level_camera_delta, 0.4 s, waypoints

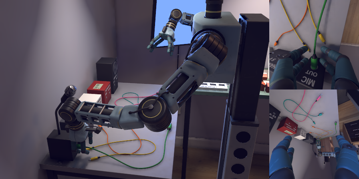R 132 421 1462, -42 74 -52, 78 0 -62, 112, tips 19 -66 131, 19 66 131, -19 66 131, -19 -66 131. L -215 658 920, 7 94 33, -17 34 -93, 31, tips 19 24 131, 19 -23 131, -19 -24 131, -19 24 131. Base. Camera 717, -1 41 91, 100 2 0

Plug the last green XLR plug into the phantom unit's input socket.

R500500500t500500500i500500500m500500500r500500500 L541470503499503500501t500500500i500499500m500500500r500501500
